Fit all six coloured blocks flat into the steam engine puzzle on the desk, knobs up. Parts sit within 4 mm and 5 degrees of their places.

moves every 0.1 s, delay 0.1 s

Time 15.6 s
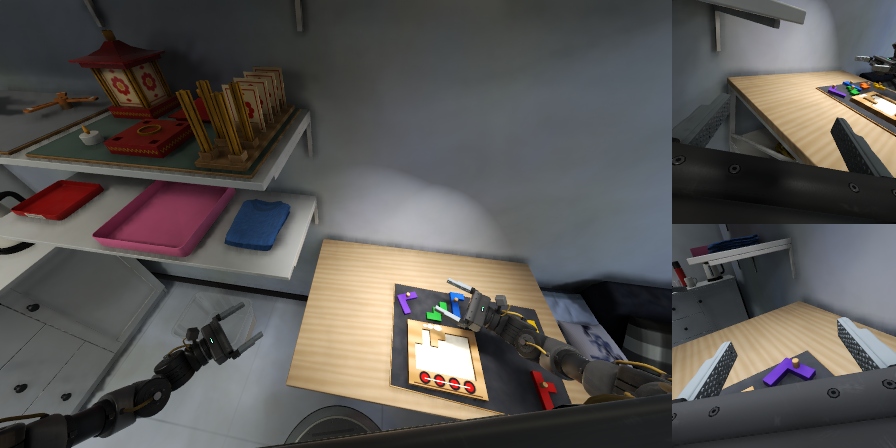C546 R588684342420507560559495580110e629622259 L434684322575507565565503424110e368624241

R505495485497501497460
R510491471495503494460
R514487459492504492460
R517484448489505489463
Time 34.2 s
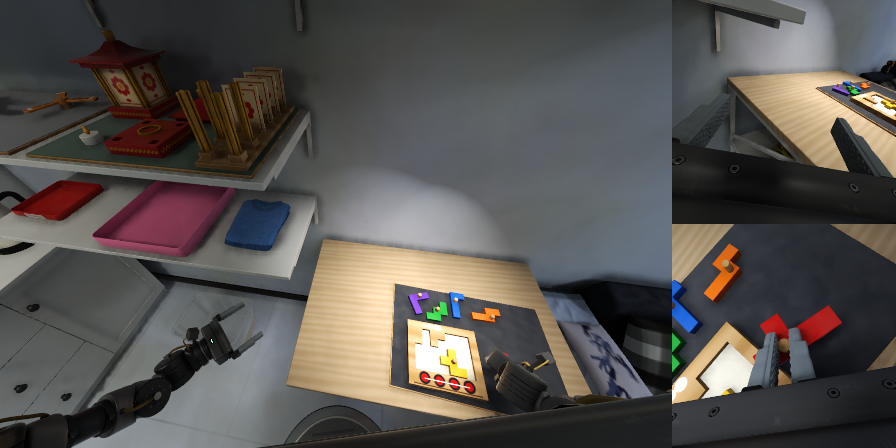C546 R625699294546579541566500425012e645602248 L434684322575507565565503424110e368624241

R478500507501478500500
R479500507501478500500
R479500507500478500500
R479500507500478500500
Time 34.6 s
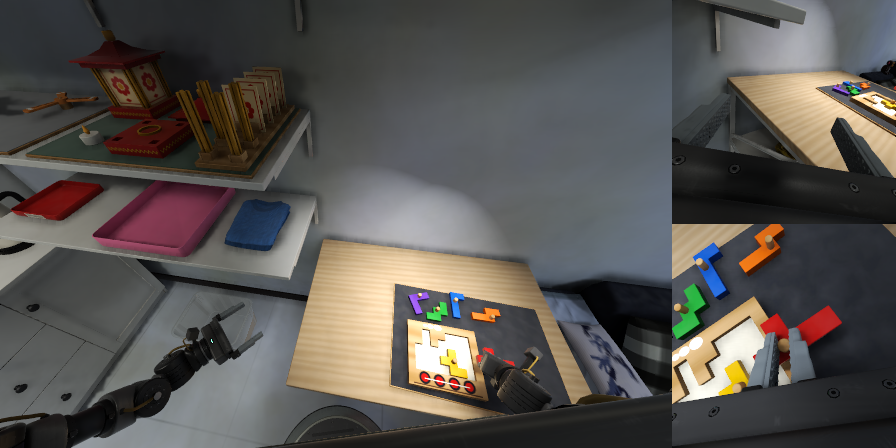C546 R617699297533579552585500447012e645603249 L434684322575507565565503424110e368624241

R478500507500478500500
R479500506500478500500
R479500507500478500500
R479500506500478500500
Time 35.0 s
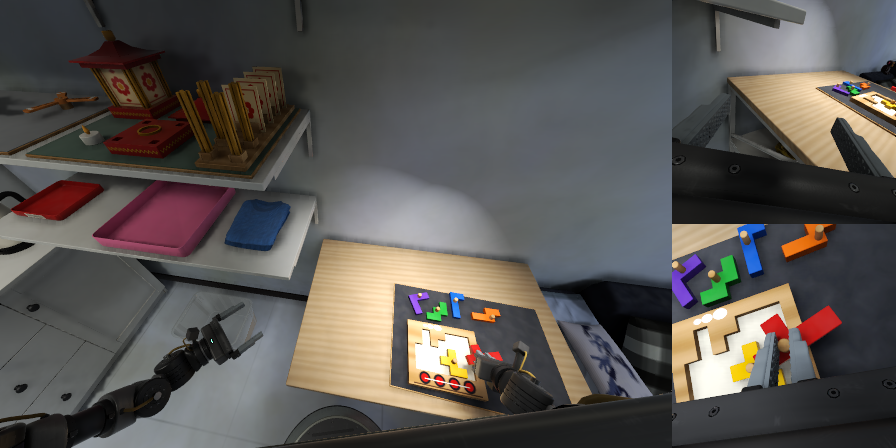C546 R609699300517579559596500473012e645602249 L434684322575507565565503424110e368624241

R478500506500478500500
R479500506500478501500
R479500507500478501500
R479499506500479500500
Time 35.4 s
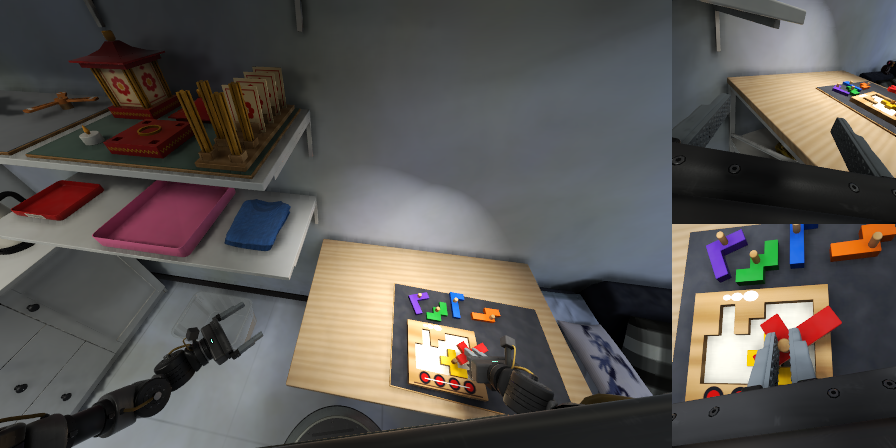C546 R601699302499579562600500501012e646600251 L434684322575507565565503424110e368624241

R478499505500478500500
R478499505500478500500
R479500506500478500500
R479500506500478500500
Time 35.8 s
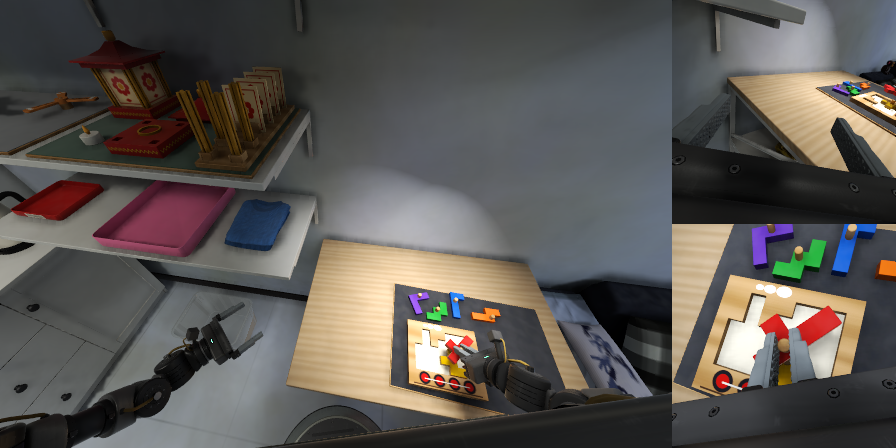C546 R593699305482579559596500529012e647597254 L434684322575507565565503424110e368624241

R479500506500478500500
R479500505499478500500
R479500505499478500500
R479499506500478501500e498497516
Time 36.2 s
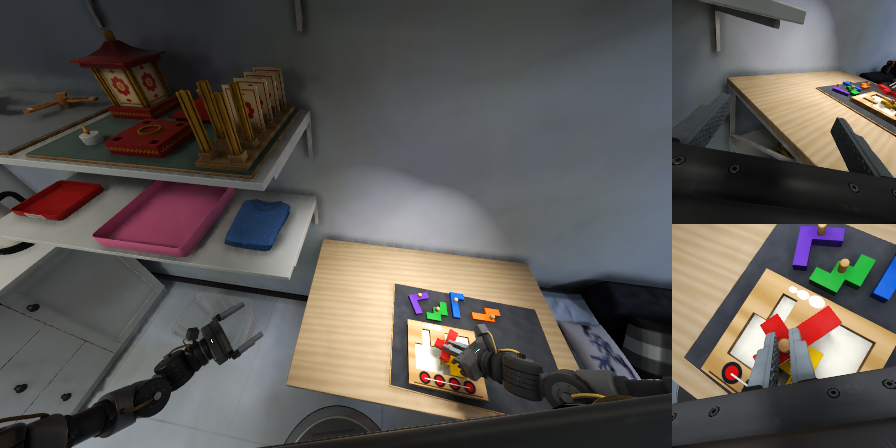C546 R585699307467579552584500555012e647596257 L434684322575507565565503424110e368624241

R479500506500478501500
R480501505500479500500
R482506504500482500500
R486511503500485500500
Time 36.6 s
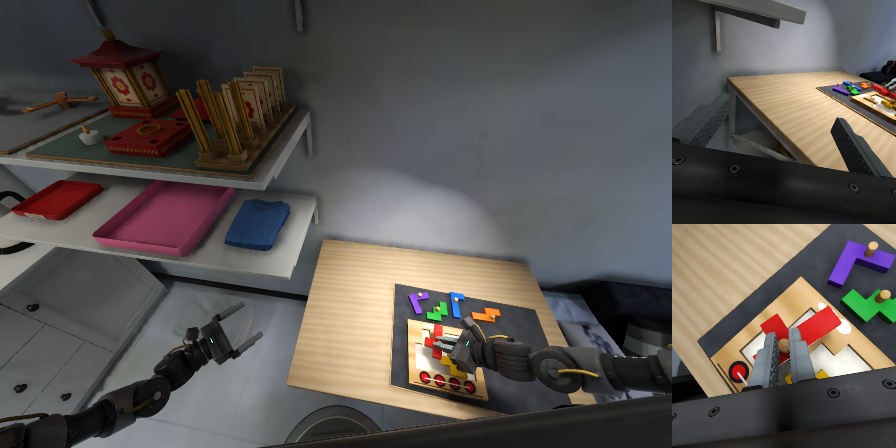C546 R577699309453579540565500576012e646595263 L434684322575507565565503424110e368623241

R491513502500491500500
R497510501
R499506499500499500500
hold
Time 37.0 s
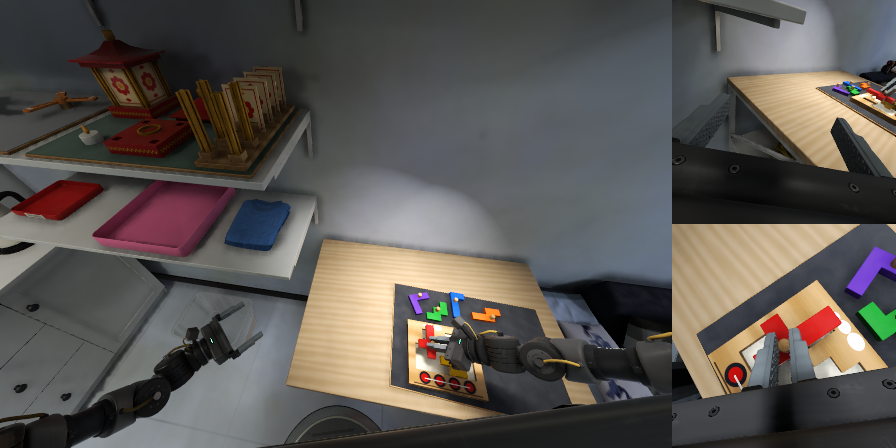C546 R574704309449579535557500582012e644598266 L434684322575507565565503424110e368623241

hold
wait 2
R500503501
R500507501
R500512501
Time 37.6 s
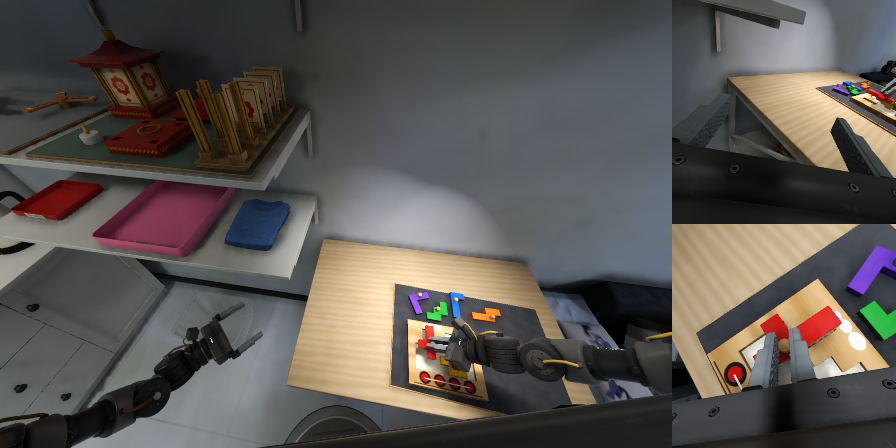C546 R574704309449579535556500583012e643599266 L434684322575507565565503424110e368624241

R500515500
R500516500
R500515500
R500512500
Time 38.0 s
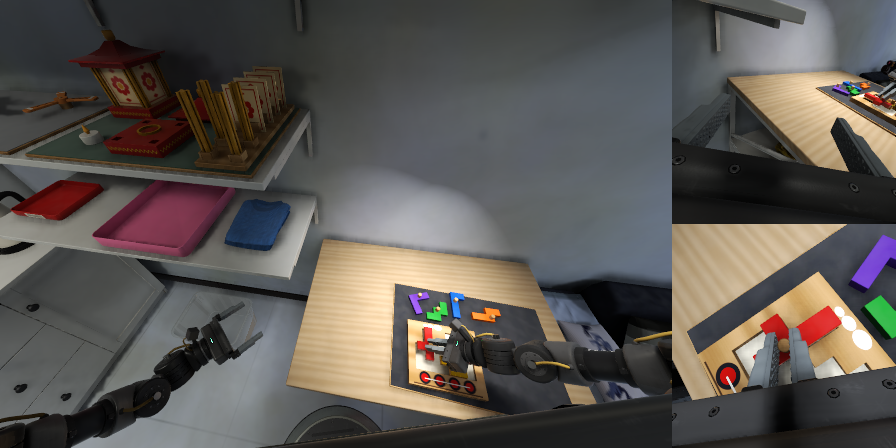C546 R574709310449579535556500583012e641603267 L434684322575507565565503424110e368624241

R501509500
R500505499
hold
hold
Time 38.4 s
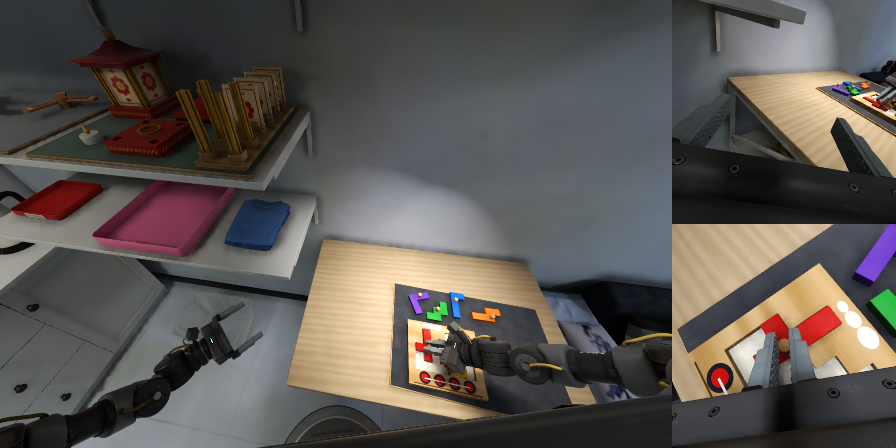C546 R574713310449579535556500583012e639605267 L434684322575507565565503424110e368624241

R500500500
hold
R500500500500499500510
R500500500500499500506
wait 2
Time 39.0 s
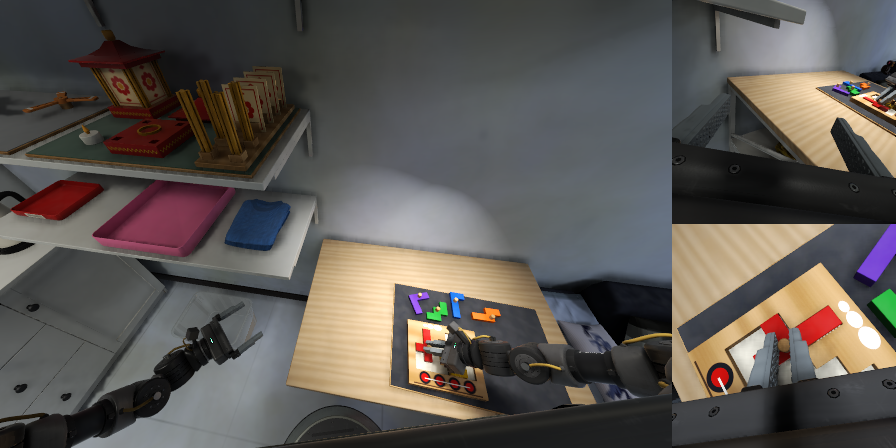C546 R574713310449579534556500583019e639605267 L434684322575507565565503424110e368624241

R501497500
R501491499
R505481500500502500513
R511470500500504500500
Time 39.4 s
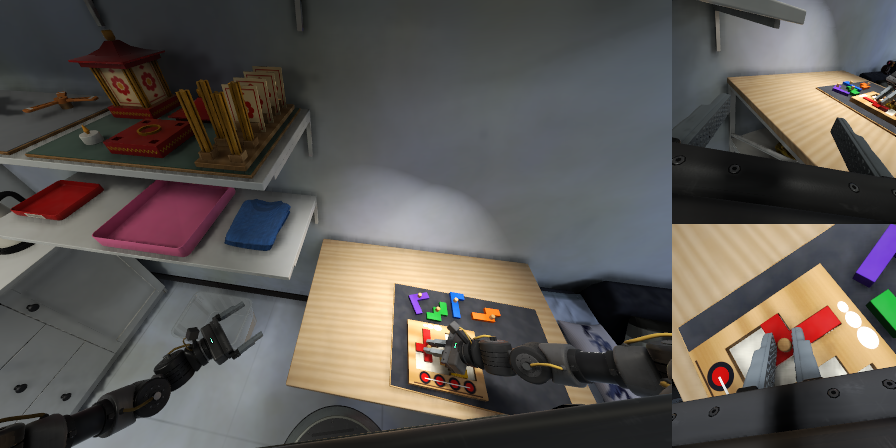C546 R575712309449579534556500583018e640604267 L434684322575507565565503424110e368624241

R525469505500508500500
R538478511500513500500
R549489517500518500500
R553496519500520500500
